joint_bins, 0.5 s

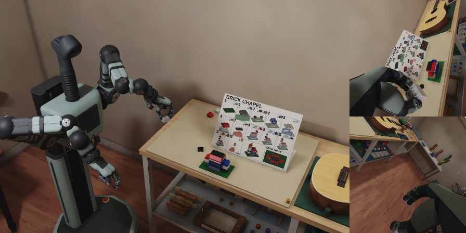R joints 159 44 40 104 57 -18 -39, 510 -273 332, 0 0 -100, 100 8 0, 46, tips 13 10 104, 20 68 106, 5 69 106, -8 34 55. L joints 162 -10 34 88 72 -48 31, 480 141 375, 3 0 -100, -49 -87 -1, 26, tips 13 -20 104, 20 -58 105, 4 -58 105, -8 -36 47. Torso joints 701. Base. Camera 1278 -953 1335, -46 67 -58, 83 55 -2

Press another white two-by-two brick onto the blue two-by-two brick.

129 128 128 129 128 128 128 145 128 128 128 128 128 128 128 128 128 128 128 128 129 128 129 129 128 128 128 35 128 128 128 128 128 128 128 128 128 128 128 128 128 235 95 167
